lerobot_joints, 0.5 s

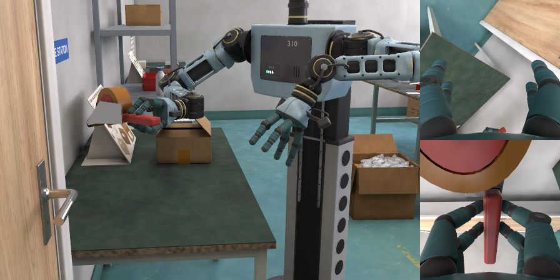R joints 40 48 -68 119 -36 -64 -89, 584 -156 1051, 100 1 0, 0 0 -100, 15, tips 19 -13 129, 19 18 131, -19 17 131, -19 -14 130. L joints 82 79 -85 125 73 -58 -126, 495 254 1014, 50 -22 -84, 87 13 48, 112, tips 19 66 131, 19 -67 131, -19 -66 131, -19 66 131. Torso joints 732. Base. Camera 1391 949 1328, -68 -69 -25, -71 71 -1
{"right_j1.pos": 40.1, "right_j2.pos": 48.1, "right_j3.pos": -68.4, "right_j4.pos": 118.9, "right_j5.pos": -36.3, "right_j6.pos": -64.2, "right_j7.pos": -89.4, "right_grip.pos": 13, "right_thumb_x.pos": 18.9, "right_thumb_y.pos": -12.6, "right_thumb_z.pos": 129.4, "right_index_x.pos": 18.6, "right_index_y.pos": 18.3, "right_index_z.pos": 130.5, "right_middle_x.pos": -18.6, "right_middle_y.pos": 17.0, "right_middle_z.pos": 130.6, "right_ring_x.pos": -18.6, "right_ring_y.pos": -14.0, "right_ring_z.pos": 130.4, "left_j1.pos": 81.8, "left_j2.pos": 79.3, "left_j3.pos": -85.0, "left_j4.pos": 125.0, "left_j5.pos": 73.0, "left_j6.pos": -57.8, "left_j7.pos": -125.7, "left_grip.pos": 100, "left_thumb_x.pos": 18.9, "left_thumb_y.pos": 65.8, "left_thumb_z.pos": 131.2, "left_index_x.pos": 18.6, "left_index_y.pos": -66.6, "left_index_z.pos": 130.7, "left_middle_x.pos": -18.6, "left_middle_y.pos": -66.4, "left_middle_z.pos": 130.6, "left_ring_x.pos": -18.6, "left_ring_y.pos": 65.7, "left_ring_z.pos": 131.2, "t1.pos": 731.5, "forward.pos": 0.0, "left.pos": 0.0, "turn_left.pos": 0.0}

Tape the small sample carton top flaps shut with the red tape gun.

{"right_j1.pos": 40.3, "right_j2.pos": 48.1, "right_j3.pos": -68.5, "right_j4.pos": 119.0, "right_j5.pos": -36.3, "right_j6.pos": -64.4, "right_j7.pos": -90.1, "right_grip.pos": 0, "right_thumb_x.pos": 18.4, "right_thumb_y.pos": 13.9, "right_thumb_z.pos": 113.9, "right_index_x.pos": 18.6, "right_index_y.pos": -25.0, "right_index_z.pos": 99.5, "right_middle_x.pos": -18.6, "right_middle_y.pos": -26.8, "right_middle_z.pos": 98.0, "right_ring_x.pos": -18.6, "right_ring_y.pos": 27.4, "right_ring_z.pos": 97.8, "left_j1.pos": 81.8, "left_j2.pos": 79.4, "left_j3.pos": -85.1, "left_j4.pos": 125.1, "left_j5.pos": 73.0, "left_j6.pos": -57.7, "left_j7.pos": -125.7, "left_grip.pos": 100, "left_thumb_x.pos": 18.9, "left_thumb_y.pos": 65.9, "left_thumb_z.pos": 131.1, "left_index_x.pos": 18.6, "left_index_y.pos": -65.5, "left_index_z.pos": 130.5, "left_middle_x.pos": -18.6, "left_middle_y.pos": -66.5, "left_middle_z.pos": 130.5, "left_ring_x.pos": -18.6, "left_ring_y.pos": 65.7, "left_ring_z.pos": 131.6, "t1.pos": 731.7, "forward.pos": -53.4, "left.pos": -19.4, "turn_left.pos": -17.6}
